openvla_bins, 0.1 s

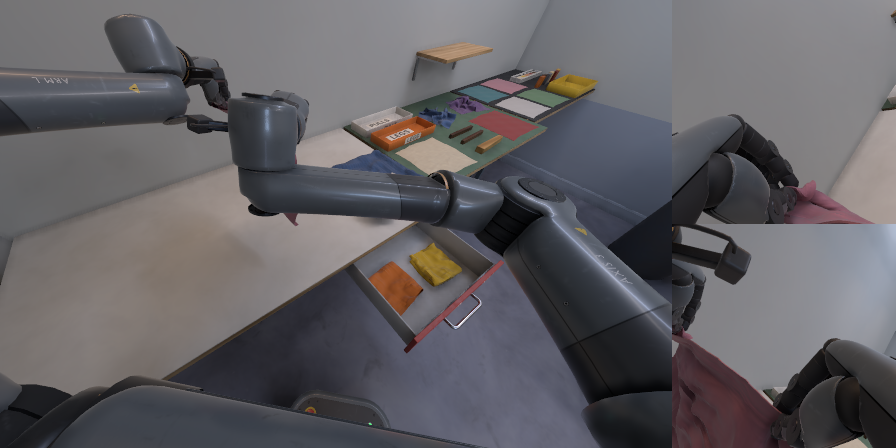R -109 -180 466, -19 15 97, 24 -95 19, 0, tips 15 42 123, 24 51 125, 6 50 126, -13 48 121. L -275 -293 555, -2 32 95, 5 95 -31, 0, tips 18 -46 120, 25 -59 125, 6 -56 123, -13 -53 121. Base. Head 9 49. Camera 1437, 0 -66 -75

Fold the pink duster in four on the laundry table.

128 126 127 128 129 127 0 128 128 128 128 128 128 128 128 128 128 128 128 128 128 128 128 128 128 0 128 128 128 128 128 128 128 129 128 128 128 128 128 128 128 128 128
